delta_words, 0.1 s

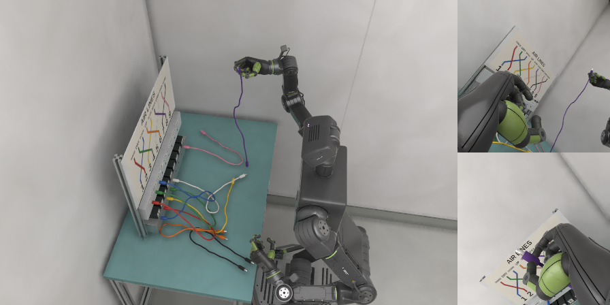R 18 1132 1352, -72 8 -69, -69 -11 71, 2, tips 20 34 106, 18 58 107, 7 45 62, -10 44 56, -22 42 51. L 112 1496 827, 10 -9 99, 87 49 -4, 17, tips 17 -25 106, 17 -69 108, 6 -44 75, -10 -40 66, -21 -39 59. Base. Camera 1746, -1 77 64, 100 2 0

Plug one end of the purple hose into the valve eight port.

R right 0 close 2t501511495i502489494m500500500r500500500l500500500 L right 0 open 1t500500500i500500500m500500500l500500499 B500500500
